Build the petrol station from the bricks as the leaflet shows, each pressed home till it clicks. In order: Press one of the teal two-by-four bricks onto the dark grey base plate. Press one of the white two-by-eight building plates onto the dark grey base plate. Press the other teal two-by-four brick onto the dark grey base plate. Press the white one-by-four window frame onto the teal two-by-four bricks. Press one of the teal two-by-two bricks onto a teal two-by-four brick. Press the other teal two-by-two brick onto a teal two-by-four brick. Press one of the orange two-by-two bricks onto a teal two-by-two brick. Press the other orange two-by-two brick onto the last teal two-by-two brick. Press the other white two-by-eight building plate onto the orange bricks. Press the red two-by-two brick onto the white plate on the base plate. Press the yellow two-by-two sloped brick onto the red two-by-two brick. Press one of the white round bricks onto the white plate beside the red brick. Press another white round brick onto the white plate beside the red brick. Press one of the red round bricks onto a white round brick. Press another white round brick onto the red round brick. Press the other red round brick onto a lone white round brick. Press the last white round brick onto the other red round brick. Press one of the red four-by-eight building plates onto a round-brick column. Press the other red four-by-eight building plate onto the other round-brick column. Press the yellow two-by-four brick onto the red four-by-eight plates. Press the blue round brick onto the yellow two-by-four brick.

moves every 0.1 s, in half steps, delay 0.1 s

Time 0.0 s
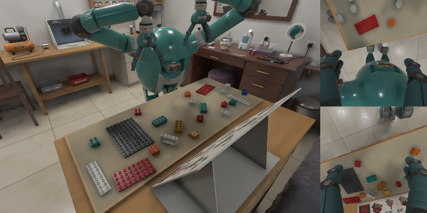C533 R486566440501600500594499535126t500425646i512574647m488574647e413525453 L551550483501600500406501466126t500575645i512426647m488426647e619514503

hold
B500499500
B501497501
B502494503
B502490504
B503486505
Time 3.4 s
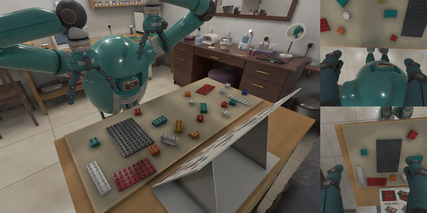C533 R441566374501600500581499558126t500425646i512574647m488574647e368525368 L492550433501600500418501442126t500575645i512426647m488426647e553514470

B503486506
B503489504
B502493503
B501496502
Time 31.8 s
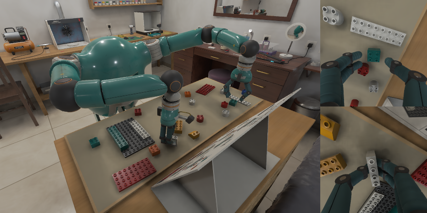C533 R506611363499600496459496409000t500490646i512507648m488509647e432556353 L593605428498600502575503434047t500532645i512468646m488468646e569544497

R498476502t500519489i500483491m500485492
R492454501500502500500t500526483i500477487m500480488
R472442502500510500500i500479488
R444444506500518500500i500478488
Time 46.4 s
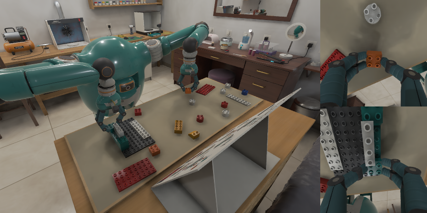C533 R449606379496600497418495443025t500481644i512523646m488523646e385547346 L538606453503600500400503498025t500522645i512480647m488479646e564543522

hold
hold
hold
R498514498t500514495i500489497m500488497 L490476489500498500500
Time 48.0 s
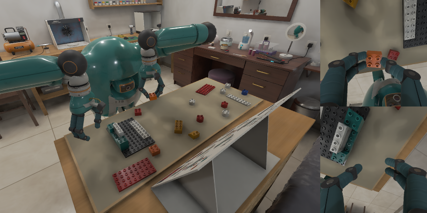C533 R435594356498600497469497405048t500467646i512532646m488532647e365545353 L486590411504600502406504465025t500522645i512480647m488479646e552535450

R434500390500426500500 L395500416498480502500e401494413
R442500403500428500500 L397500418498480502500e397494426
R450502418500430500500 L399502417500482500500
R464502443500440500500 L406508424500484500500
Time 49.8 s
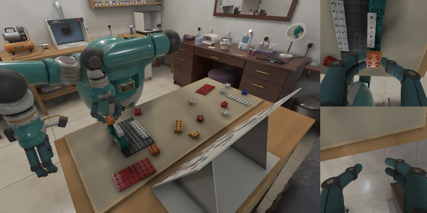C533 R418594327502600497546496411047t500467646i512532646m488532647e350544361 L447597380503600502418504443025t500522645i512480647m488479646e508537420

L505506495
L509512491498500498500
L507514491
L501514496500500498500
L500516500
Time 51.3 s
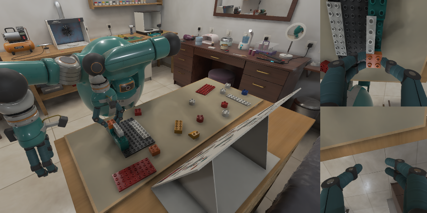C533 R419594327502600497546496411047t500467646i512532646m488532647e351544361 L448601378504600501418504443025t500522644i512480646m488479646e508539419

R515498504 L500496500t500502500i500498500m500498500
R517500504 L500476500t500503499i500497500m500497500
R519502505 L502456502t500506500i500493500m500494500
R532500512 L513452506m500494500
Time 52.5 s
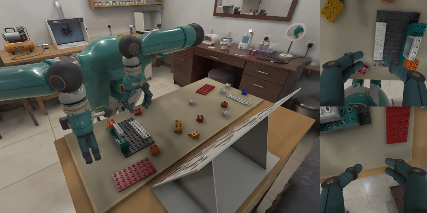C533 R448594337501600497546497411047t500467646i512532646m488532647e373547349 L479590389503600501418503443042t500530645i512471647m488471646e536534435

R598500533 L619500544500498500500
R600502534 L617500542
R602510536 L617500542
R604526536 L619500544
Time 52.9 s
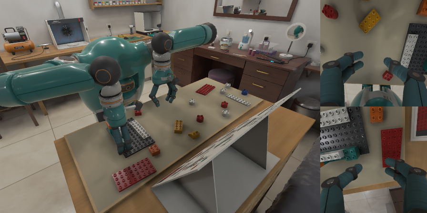C533 R468594345501600497546497411047t500467646i512532646m488532647e394549345 L505591399503600500418502442042t500530645i512471647m488471646e554536453

R598542535 L619500544500500500500e546512595
R577548528498500498500 L621500541e536506594
R551544517 L619500542500500500500
R523528509 L619500542
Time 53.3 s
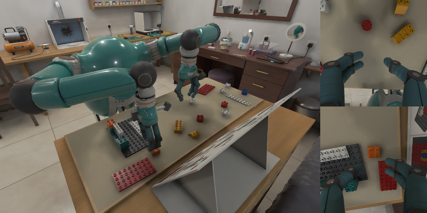C533 R489601352501600497546497412047t500467646i512532646m488532647e414553346 L531590408502600500418502442042t500530645i512471647m488471646e564539474

R508510503 L619500542500500500500
L617500542
L619500544500500500500
L621500543e501502552
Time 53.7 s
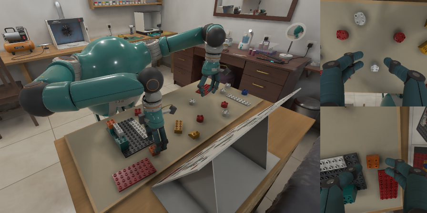C533 R492605353502600496546496411047t500467646i512532646m488532647e417555347 L556590418501600500418501442042t500530645i512471647m488471646e568542490

L621500541
L621500541
L617506542500500500500
L609522539
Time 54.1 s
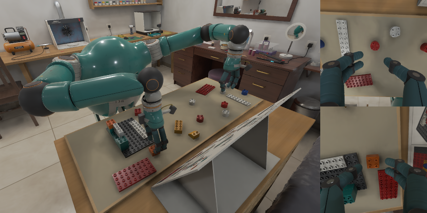C533 R492605353502600496546496411047t500467646i512532646m488532647e417555347 L582591427500600500418500442042t500530645i512471647m488471646e568543500

L596540535
L568546525
L540544514
L517526506
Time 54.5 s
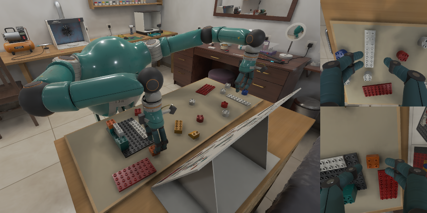C533 R492605353502600496546496411047t500467646i512532646m488532647e417555347 L602598435499600500418499442042t500530645i512471647m488471646e569547501

L504510501
hold
hold
R500512500t500505500i500496501m500496500
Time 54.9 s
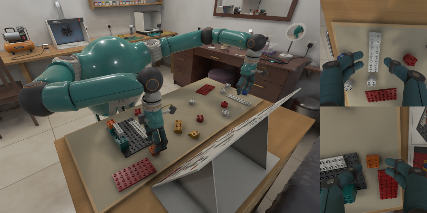C533 R492605353502600496546496411047t500467646i512532646m488532647e417555347 L604601435500600500418500442042t500530645i512471647m488471646e569548501

R498524502500498500500m500495500
R498530502t500505500i500495500m500495500
R500528500t500506500i500494500m500495500
R500518500t500505500i500494500m500495500
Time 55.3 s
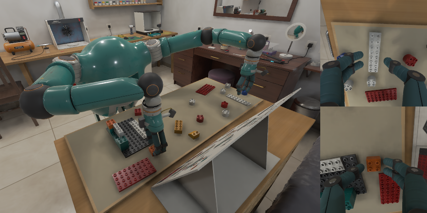C533 R492610353502600496547496412038t500472646i512527647m488528647e416557347 L604601435500600500418500442042t500530645i512471647m488471646e569548501

R500506500t500505500i500495500m500495500
Rt500506500i500494500m500495500
R500496500t500501500i500499500m500495500
R498476500500502500500t500506498i500495499m500496499
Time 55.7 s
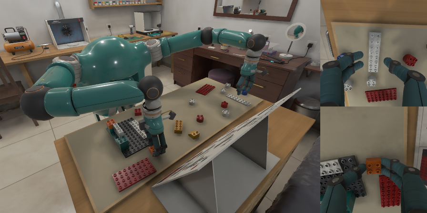C533 R492611353502600496547496412029t500477646i512523647m488523647e416558346 L604601435500600500418500442042t500530645i512471647m488471646e569548501

R496452501500508500500t500517493i500487495m500488496
R490430501500528500500t500527488i500479492m500481493e492460503
R480422503500550500500t500529486i500478491m500479492e490456503
R466442505500564500500i500477491m500478491e476464499 Le498492500
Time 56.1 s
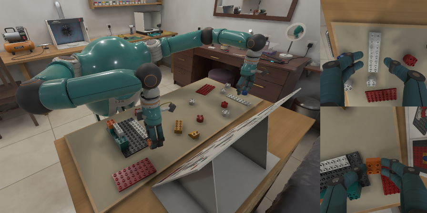C533 R490600353501600496534496406026t500479645i512521647m488522646e416553347 L604601435500600500418500442042t500530645i512471647m488471646e569548501

R454470506500570500500e461474495
R443488508500572500500e451484495
R433498512500572500500
R431500512500574500500
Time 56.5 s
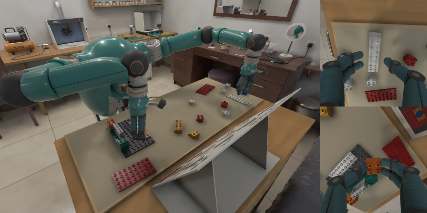C533 R479594355500600496483496402025t500479645i512521646m488522646e408547346 L604601435500600500418500442042t500530645i512471647m488471646e569547501

R437500511500574500500
R447502510500574500500
R459504508500570500500
R472512504500558500500
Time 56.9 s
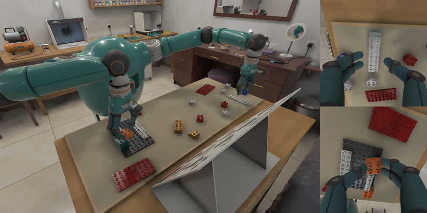C533 R467594357498600497435497424025t500479645i512521646m488522646e396546346 L604601435500600500418500442042t500530645i512471647m488471646e569547501

R482520503500542500500
R492514501500522502500
hold
R502500500
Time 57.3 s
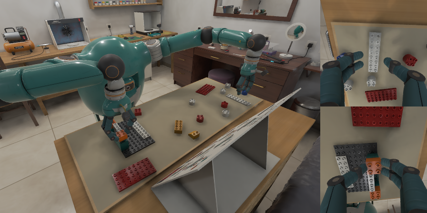C533 R463597358497600498417496444025t500479645i512521646m488522646e391547346 L604601435500600500418500442042t500530645i512471647m488471646e569547501

hold
Lm500499500
Lt500507503i500493502m500493502
Lt500518504i500480503m500481503
Lt500535502i500465502m500465502
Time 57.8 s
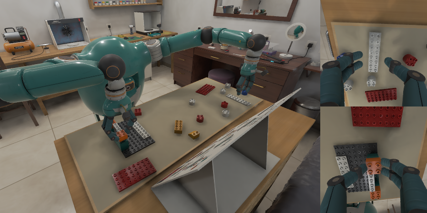C533 R463597358497600498418496444025t500479645i512521646m488522646e392547346 L604601435500600500418500442050t500534647i512467648m488467648e569547501

Lt500537498i500465499m500465499
Li500477497m500477497
Lt500513497i500487497m500487497
hold
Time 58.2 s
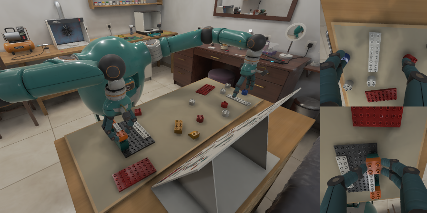C533 R463597358497600498418496443025t500479645i512521646m488522646e392547346 L604601435500600500418500442125t500572647i512430648m488431648e569547501

Lt500502499i500497499
Lt500496500i500504500m500504500
R499506504e498492502 Lt500488500i500512500m500512500
R495512507500500502500e498498500 Lt500488500m500511500
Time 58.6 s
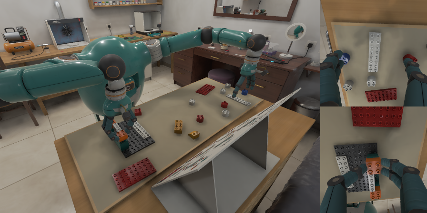C533 R463597358497600498418496443025t500479645i512521646m488522646e392547346 L604601435500600500418500442126t500572646i512429647m488429647e569547501

R497512505e502502500 Lt500490499i500510499m500510499
R498512502 Lt500493499i500510499m500510499
R500516502 Lt500495500i500511500m500511500
R500516500 Lt500495500i500511500m500512500
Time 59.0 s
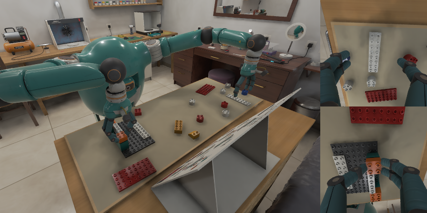C533 R463600359496600498418495443025t500479645i512521646m488522646e392547346 L604601435500600500418500442098t500559646i512444647m488444646e569547501

R500522500 Lt500494500i500512498m500512498
R500524498 Lt500492500i500511494m500512494
R498522498t500526488 L500504500t500492500i500512488m500513487
R498522498502500502500t500527487m500478492 L502508498t500491498i500513486m500512486
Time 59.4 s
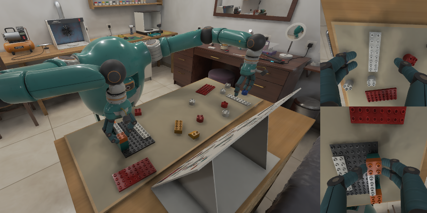C533 R463601359496600498418496444025t500480644i512522646m488522646e392547346 L604601436500600500418500442075t500551646i512459643m488460643e569547501

L502520498t500491495m500505493
L500528498t500491491i500504495m500503496
L500520498t500490488i500501498m500502498
Lt500489492i500502499m500500499
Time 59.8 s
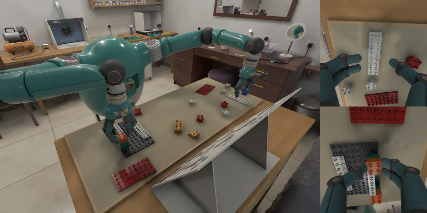C533 R463601359496600498418496444025t500480644i512522646m488522646e392547346 L604605436500600500418500442053t500539639i512470631m488469632e569548501

Lt500490500i500507498m500505497
Lt500502501i500500501m500501499
Lt500501496i500498501
Lt500500494i500497501m500499501
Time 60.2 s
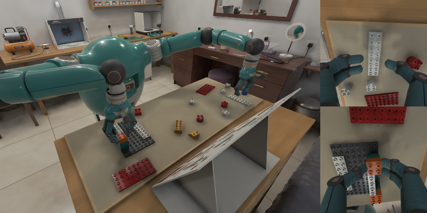C533 R463601359496600498418496444025t500480644i512522646m488522646e392547346 L604605436500600500418500442043t500532635i512473630m488472630e570548501

L501500496t500499498i500501499m500501500
Lt500494499i500506498m500506499
Lt500501500i500501500m500501500
Lt500495497i500502500m500502500
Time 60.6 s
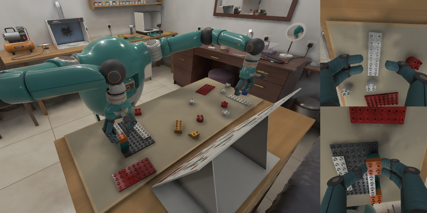C533 R463601359496600498418496444025t500480644i512522646m488522646e392547346 L604605435500600500418500442038t500529631i512474629m488474630e570548501

Lt500502499i500496501m500496501
hold
R498518498t500514495i500488497m500489497 L500514498t500496501i500504501m500504501
R498510498t500501500i500499500m500499500 L498536498t500494500i500505500m500505500
R500504500t500499500i500501500m500501500 L498552498t500494500i500505500
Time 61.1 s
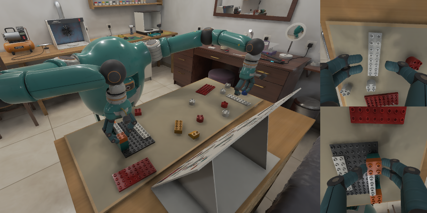C533 R463601359496600498418496444025t500480644i512522646m488522646e392547346 L604606435500600500418500442040t500529630i512472631m488472631e570548501

R500500500t500498500i500503500m500503500 L498552498t500496500i500505500m500505500
R500486500t500497500i500503500m500503500 L498538500t500498500i500505500m500505500
R500464500t500491500i500508500m500508500 L500520500t500498500i500505500m500505500
R490454497500502500500t500491500m500506500 L500508500t500498500i500505500m500505500
